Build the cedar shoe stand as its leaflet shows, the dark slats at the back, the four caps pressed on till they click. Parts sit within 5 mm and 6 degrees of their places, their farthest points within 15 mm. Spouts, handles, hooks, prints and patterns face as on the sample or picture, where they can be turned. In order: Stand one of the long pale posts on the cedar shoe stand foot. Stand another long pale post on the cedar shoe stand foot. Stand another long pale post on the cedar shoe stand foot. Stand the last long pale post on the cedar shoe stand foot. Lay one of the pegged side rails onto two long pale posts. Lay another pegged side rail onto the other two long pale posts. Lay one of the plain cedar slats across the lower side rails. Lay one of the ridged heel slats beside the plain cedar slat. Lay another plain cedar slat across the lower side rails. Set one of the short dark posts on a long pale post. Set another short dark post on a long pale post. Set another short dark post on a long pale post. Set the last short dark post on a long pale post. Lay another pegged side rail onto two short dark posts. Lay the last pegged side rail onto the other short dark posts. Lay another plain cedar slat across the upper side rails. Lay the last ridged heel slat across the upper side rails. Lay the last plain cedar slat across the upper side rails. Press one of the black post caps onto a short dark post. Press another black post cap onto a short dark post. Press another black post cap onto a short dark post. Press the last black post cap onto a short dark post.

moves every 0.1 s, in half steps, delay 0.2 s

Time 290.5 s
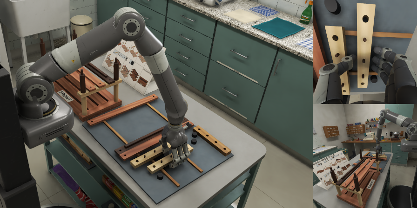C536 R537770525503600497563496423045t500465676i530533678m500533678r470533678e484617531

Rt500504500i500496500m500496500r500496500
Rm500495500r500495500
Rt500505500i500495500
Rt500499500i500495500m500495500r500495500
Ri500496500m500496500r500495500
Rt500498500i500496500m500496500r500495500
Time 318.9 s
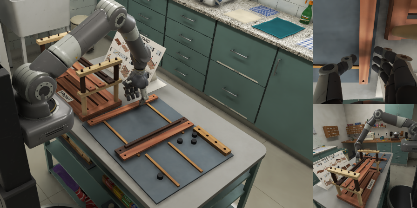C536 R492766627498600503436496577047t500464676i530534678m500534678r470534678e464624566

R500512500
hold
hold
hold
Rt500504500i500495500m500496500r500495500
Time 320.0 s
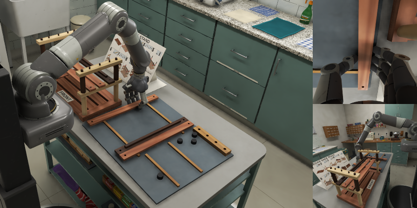C536 R492772627498600503436496577036t500469676i530528678m500528678r470527678e465628567

Rt500513496i500495498m500495498r500494498
Rt500521493i500491497m500492497r500489497
Rt500523492i500489496m500490497r500488496
R500498500m500489497
R500486500t500521493r500487496
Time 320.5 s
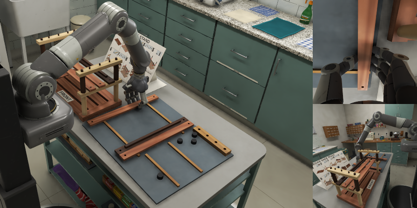C536 R492772627498600503436496577033t500470675i530526678m500526678r470526678e465628567

R500468500
R500442498500502500500
R500422498
R498406500
R498398500
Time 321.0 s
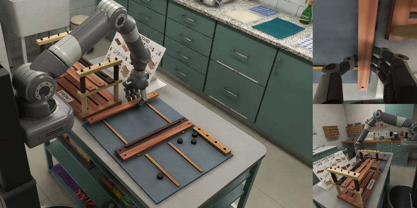C536 R493765627498600503437496577032t500470675i530526678m500526678r470525678e464622565

R498396500
R498396500500502502500
R498396500
R496396499498502501500
R494396501498504500500
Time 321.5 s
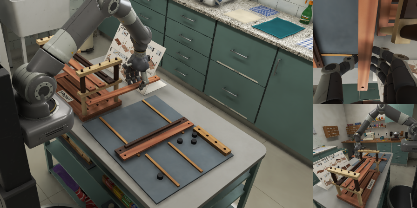C536 R492737627498600504437496578032t500470675i530526678m500526678r470525678e458606556

R493396503500504500500
R494396501500504502500
R492396500498506501500
R489396502498508501500
R487398503500508502500
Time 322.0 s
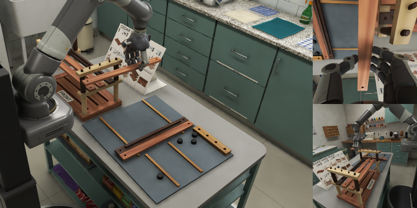C536 R491708627498600504440496580032t500470675i530526678m500526678r470525678e449593548

R487398503500508502500
R484398500498510501500
R479398501498514500500
R472400504500518500500
R464408506500524502500
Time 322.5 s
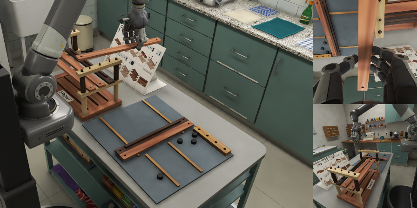C536 R486676627498600504448496585032t500470675i530526678m500526678r470525678e439584540

R458420505498530501500
R451444507498532501500
R445472506500534502500
R445500506500534502500
R447520506500534500500
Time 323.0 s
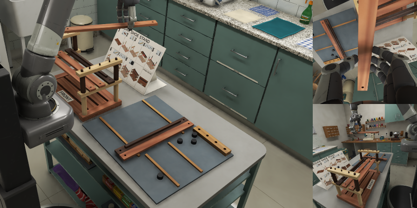C536 R476656628499600504469496595032t500470675i530526678m500526678r470525678e432580538

R447534506500534502500
R445540506500534502500
R447542506500534500500
R445544506500536500500
R445544506500536502500
